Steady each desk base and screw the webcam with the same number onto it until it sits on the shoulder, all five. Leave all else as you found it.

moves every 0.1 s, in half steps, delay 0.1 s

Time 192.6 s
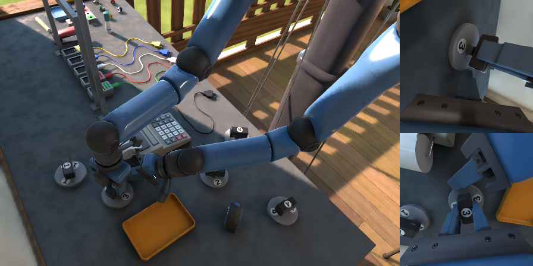C551 R457692350500600499573500432028e507627412 L460697363415553506447415505000e585650376

R498504501502608499500
R498502501502608499500
R498502501500608500500
R498502501500608500500
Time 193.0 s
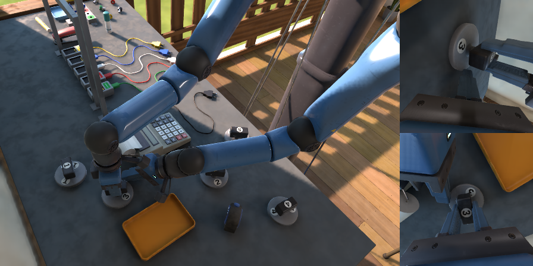C551 R457692350500600500500500400028e507627412 L460697363416553506447415505000e585650376

R498502501502608499500
R500502500502608499500
R500502500502608499500
R500502500502606499500
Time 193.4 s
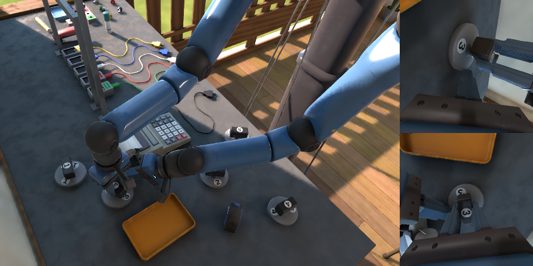C551 R457692350500600499426499432028e506627412 L460697363416553506447415505000e585650376

R500502500502606499500
R500502500502608499500
R500502500502608499500
R500502500502600499500
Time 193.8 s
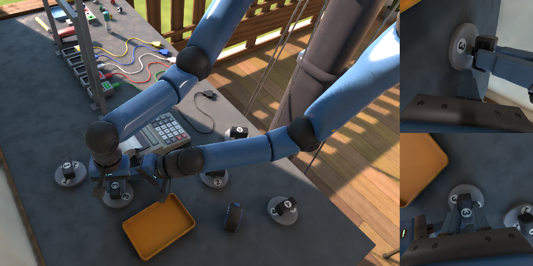C551 R457692350500600500400500508028e506627412 L460697363416553506447415505000e585650376

R500502500502562499500
R500502500502522499500
hold
hold
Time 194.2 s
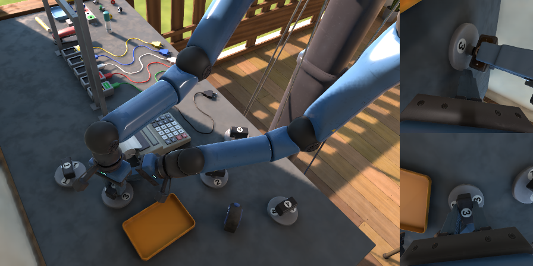C551 R457692350500600500410500544028e507627412 L460697363416553506447415505000e585650376

R497502499500500500500
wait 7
R497502499500500500526
hold
hold
hold
hold
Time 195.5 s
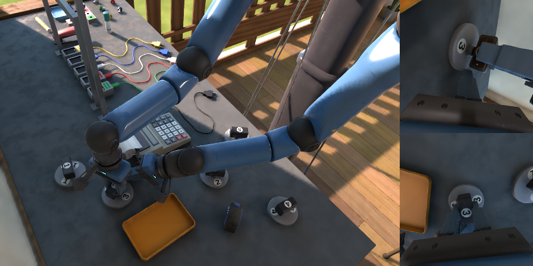C551 R457692350500600499410500544043e507628413 L460697363416553506447415505000e585650376

R496504497
hold
R496486497502470499500
R497462499502420499500
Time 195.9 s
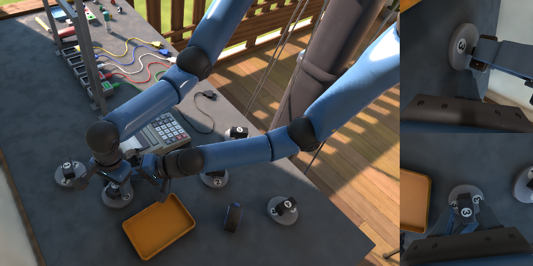C551 R457691350500600500406500535054e507628413 L460697363416553506447415505000e585650376

R497464499502392499500
R497486499502386499500
R496500497502384499500
R496504497500382500500
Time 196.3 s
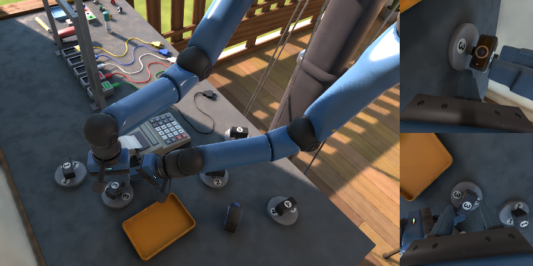C551 R458685350500600500408500462054e507628412 L460697363415553506447415505000e585650376

R496502497499384498500
R496502497502384499500
R496502497502384499500
R496504497502384499500
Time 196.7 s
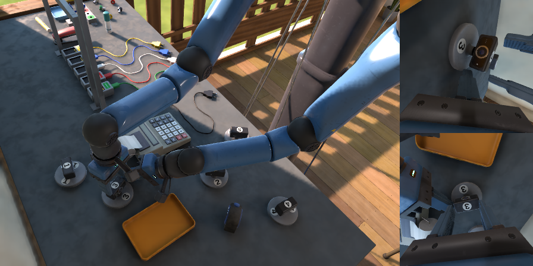C551 R458685350499600500473500404054e507628412 L460697363416553506447415505000e585650376

R496504497500384500500
R497504499499384498500
R497504499502384499500
R496502497502384499500
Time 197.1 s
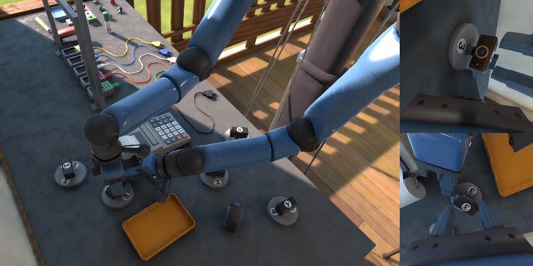C551 R458686350500600500558500419054e507628413 L460697363416553506447415505000e585650376

R496502497500384500500
R496504500500384500500
R497504499502384499500
R496502497502384499500
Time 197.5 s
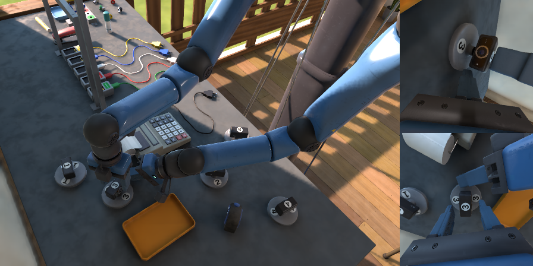C551 R458686350500600500600500495054e507628413 L460697363416553506447415505000e585650376

R496502497500384500500
R496504500500384500500
R496504500502384499500
R496504497502384499500
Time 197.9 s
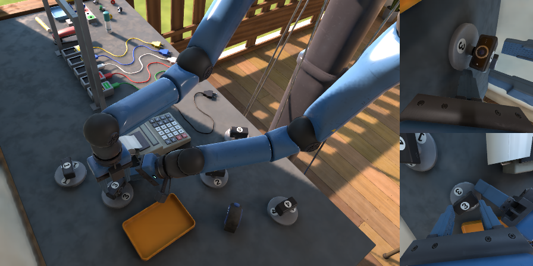C551 R458686351499600500566500575054e507628413 L460697363416553506447415505000e585650376

R496502497500384500500
R496502497499384498500
R495506498502384499500
R495510498500384500500
